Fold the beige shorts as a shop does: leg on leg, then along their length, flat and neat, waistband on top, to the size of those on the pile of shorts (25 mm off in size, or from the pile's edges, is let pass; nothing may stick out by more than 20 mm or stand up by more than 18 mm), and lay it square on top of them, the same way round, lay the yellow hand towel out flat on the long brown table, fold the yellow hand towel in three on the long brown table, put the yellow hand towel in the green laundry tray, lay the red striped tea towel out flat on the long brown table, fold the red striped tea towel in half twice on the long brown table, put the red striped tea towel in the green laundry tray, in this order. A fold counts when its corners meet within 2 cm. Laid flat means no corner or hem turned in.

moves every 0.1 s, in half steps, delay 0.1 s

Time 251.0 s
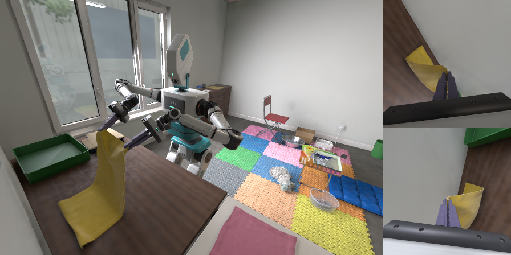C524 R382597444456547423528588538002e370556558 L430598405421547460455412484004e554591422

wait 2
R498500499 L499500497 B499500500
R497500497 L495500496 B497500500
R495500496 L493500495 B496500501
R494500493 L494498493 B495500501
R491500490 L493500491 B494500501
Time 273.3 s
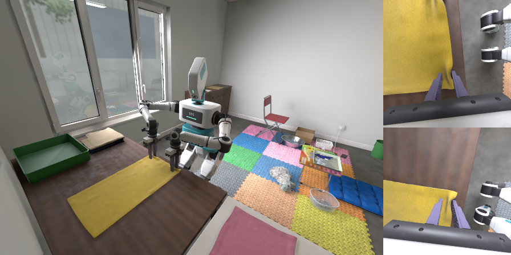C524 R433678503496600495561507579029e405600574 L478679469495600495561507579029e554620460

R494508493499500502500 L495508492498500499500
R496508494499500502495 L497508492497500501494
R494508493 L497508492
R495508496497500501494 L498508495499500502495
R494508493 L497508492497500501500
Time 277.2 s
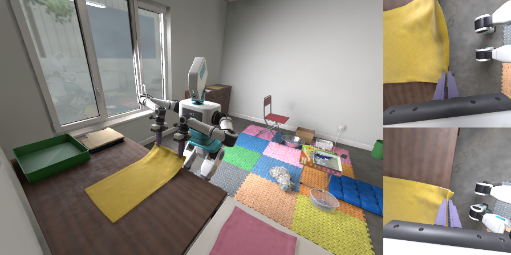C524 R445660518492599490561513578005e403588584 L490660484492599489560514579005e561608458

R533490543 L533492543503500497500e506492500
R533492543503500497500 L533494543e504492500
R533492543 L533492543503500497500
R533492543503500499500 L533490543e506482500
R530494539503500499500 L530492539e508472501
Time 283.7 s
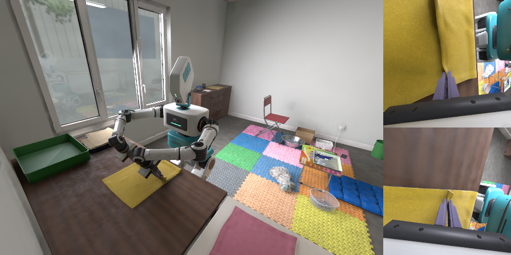C524 R415675481530587539553451569005e382606528 L460675446530587539553451569005e514612426

R501488503 L501488503e500484500
R502488501500500500537 L499488502500500500537
R497490492 L496490494500500500500
R489492485502500501507 L489492485500500500527
R485492479 L485494479
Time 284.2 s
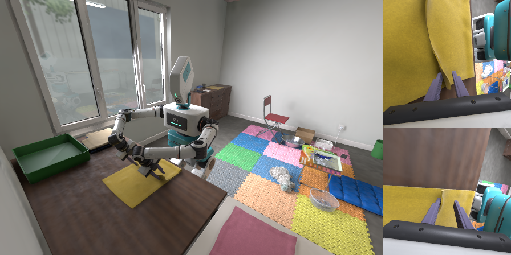C524 R415672481530587539553450569042e382605528 L460672446530587540553450569042e514610427

R485492479500500500507 L485494479500500500506e477484508
R485494479 L485492479e477486508
R485492479497500501500 L483490478497500501500
R482480476491500507500 L482482476491500507500
R479470472482500514500 L480470473482500514500
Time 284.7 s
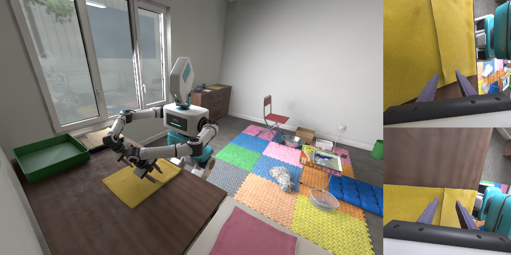C524 R411670475531587539553450569055e386605523 L455670441530587540553450569055e508608429

R479466472478500517500 L479466472476500517500
R479468472478500517503 L479466472476500517503
R477468472478500517500 L477468472478500517500
R480470473479500515500 L480470473481500516500
R489480485488500508500 L489480483488500508500
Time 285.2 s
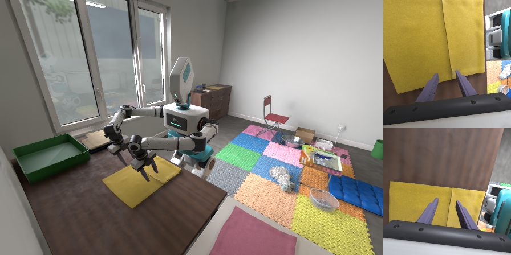C524 R405661467516596522559473576055e384597527 L449661433517596521559473576058e513599428

R496494494
R498500499500500500500 L498500499500500500500
hold
R500500500
hold
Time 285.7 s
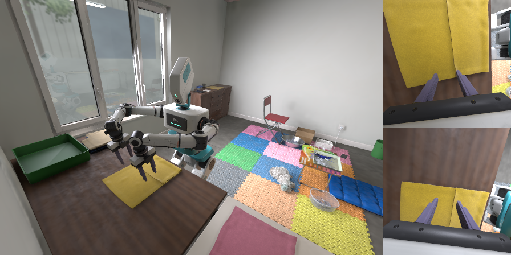C524 R403659465513598517560479577058e384595529 L448659431513598516560479578058e514597428

hold
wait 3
R502500501 L502502501
hold
hold
hold
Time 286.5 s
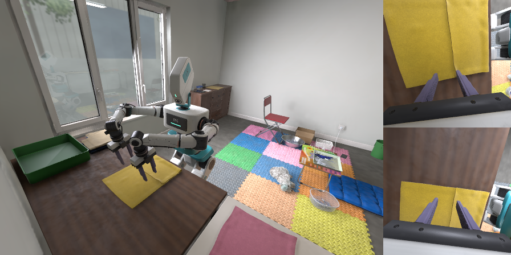C524 R403659465513598517560479577058e384595528 L448659431513598517560479578058e514598428

R507514509497500503495 L507512509497500503495
R514528518493500506490 L514526518493500506490
R517532524492500505500 L517530522493500506500
R515530521492500505485 L515530521493500506495
R515530521493500506500e486496525 L515532521492500505500
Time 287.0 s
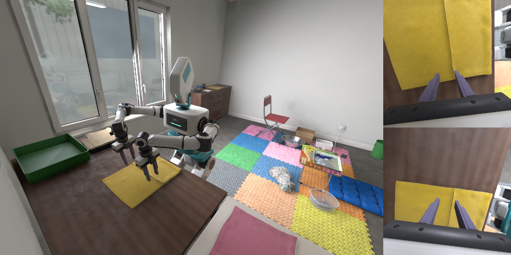C524 R406664469509599512560485578043e380595533 L451664435509599512560485578042e519599426

R517532522493500506495 L515532521492500505495
R517530522492500503500 L515530521493500506500
R514530520492500503500 L516530519494500504500
R508526512 L511526511497500503500
R503522503 L503522503
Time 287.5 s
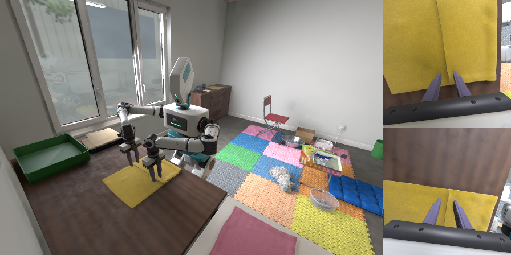C524 R410673475504600505561494579038e377596539 L455673440504600505561494579037e526601424

R500520500 L500520500
R500520500 L498520499
R500520500 L498520499
R500518500 L500520500
R500514500
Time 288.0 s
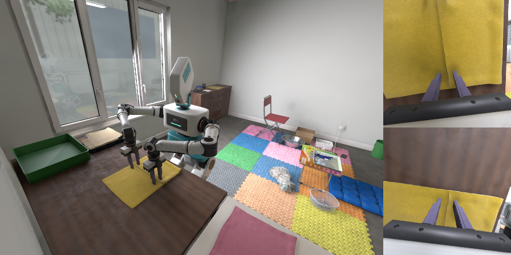C524 R410678475504600505561494579038e376599539 L455678440504600505561494579038e526604424

hold
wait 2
R498514499502500501496 L499512497501500498497
R497514497503500499492 L499512497503500499492
R495514496 L498512495503500499500
R497514497503500499496 L496512494503500499490
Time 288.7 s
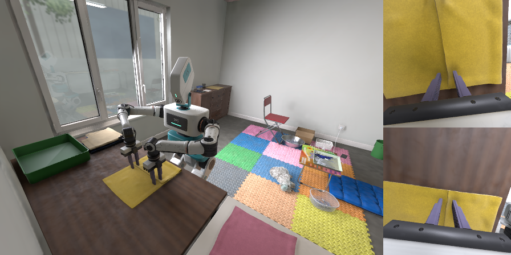C524 R410678474504600505561493579031e376599538 L455678440504600505561494579031e526604424

R495514496503500499500 L498512495
R495514496503500499496 L498512495501500498495
R495514496 L496512494501500498500
R495514496501500498497 L496512494
L498514495501500498500
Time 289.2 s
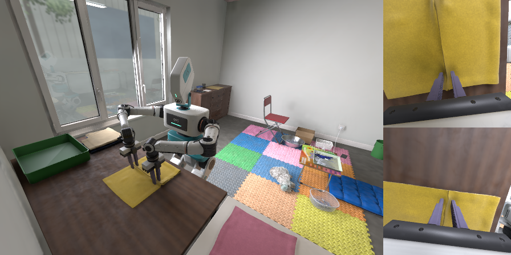C524 R410678474505600506561492579021e377599537 L454678439505600506561492579023e525605424

hold
hold
R496498499502500501503 L499498497500500500500
R496484499501500503505 L499482497500500500503e504480501
R498472499 L499470497e504478501
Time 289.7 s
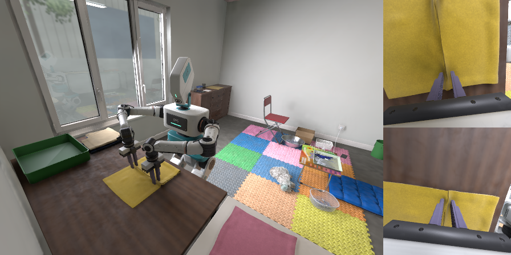C524 R409677473506600507561491579021e377599537 L454677439505600507561491579023e524605424

R497462497497500501513 L497462497497500501511
R482470476497500501500 L483470476497500503500
R466478455497500503508 L465478457496500505508
R461482446494500504500 L458482447494500504500
R460482448493500506508 L461482446494500504508
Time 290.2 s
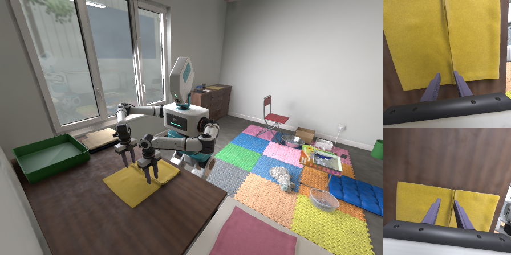C524 R404669467504600505561494579042e378596536 L449669432503600504561495579042e523600425

R460482448494500504500 L461482446494500504500
R462484449494500504500 L461484451494500504500
R475490469 L475490469
hold
hold
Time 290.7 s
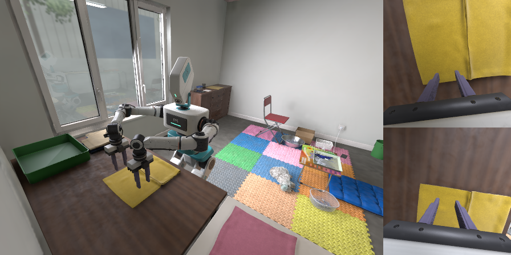C524 R396665456501600501561499579050e383596529 L440665421501600501561499579050e515599427

hold
hold
B509500500
B522500500
L497504497500500500500 B530500500
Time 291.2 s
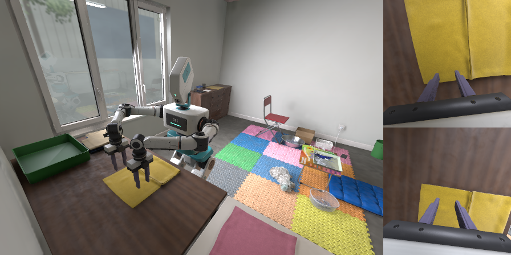C524 R394665454500600500561500579050e382596529 L439665419500600500561500579050e514599426

B527500500
B514500500
hold
hold
hold
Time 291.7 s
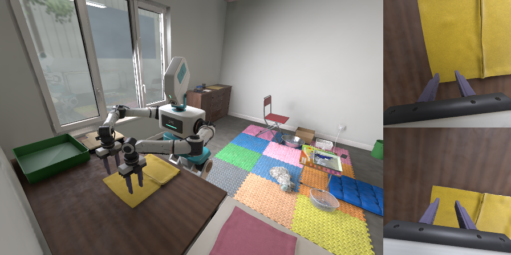C524 R389665447500600500561499579050e375596520 L433665412500600500561500579050e508599418

hold
hold
hold
R491510486501500498503 L492510488503500499503
R482520474503500497504 L482520476503500497504
R478526468 L479526471503500497500
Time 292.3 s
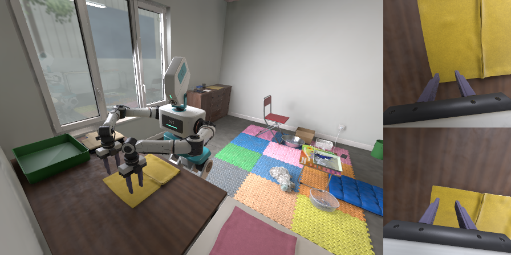C524 R388666446501600500561499579050e376596520 L433666411500600501561499579050e507600418

R478526468503500499506 L479524471503500499500
R478524468503500499500 L481524471503500499500
R480524469503498499500 L480524473503500497500
R488520482 L487520484
R496516494500500500500 L496514494498500499503
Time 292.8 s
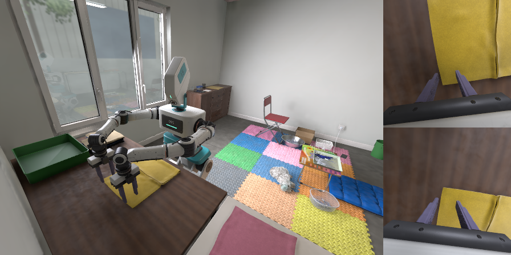C524 R382673437503600504561495579056e384603509 L427673403503600505561494579054e497605422

R498514499 L501512498497500501500
R500514500 L500514500
R500516500 L500516500
R500514500 L500514500
R500514500 L501514498
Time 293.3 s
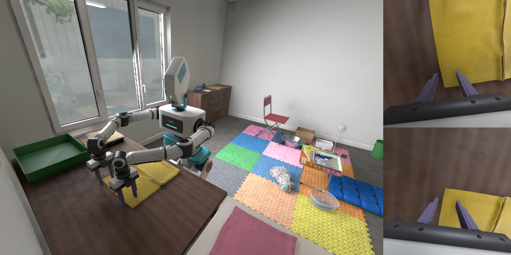C524 R382677436503600504561494579056e385605508 L427677403503600504561495579057e496607423

R500512500500500500494 L500514500500500500492
R501508503 L501508503
R504508506500500500487 L502506505500500500486
R505508508503500499500 L504506506
R506508507503500499482 L504506506501500498493
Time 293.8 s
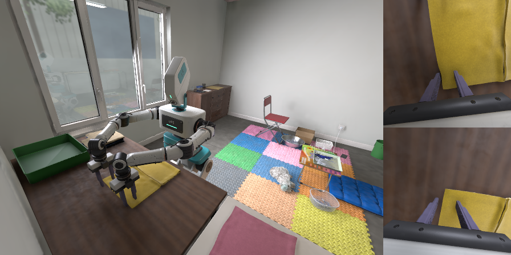C524 R382678437503600504561495579054e384606509 L427679403503600504561495579043e496607422

R504508506 L504506506
R504508506501500498493 L504506506503500499494
R506508507 L506506507
R506508507503500499495 L506506507501500498494
R508508507 L506506507501500498500
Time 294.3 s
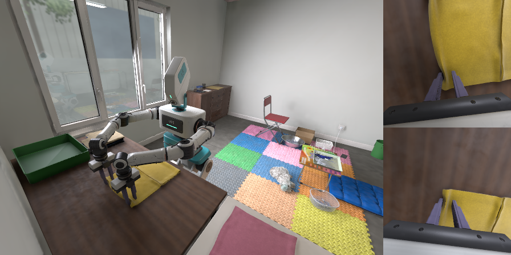C524 R383678438504600505561494579029e383606510 L428679404504600505561493579029e497607422

R506508507503500499494 L504506506503500499494
R506506507503500497500 L506506507
R504508506503500497494 L504506506503500497494
R504508506 L506506507
R504508506503500499500 L504506506503500497500
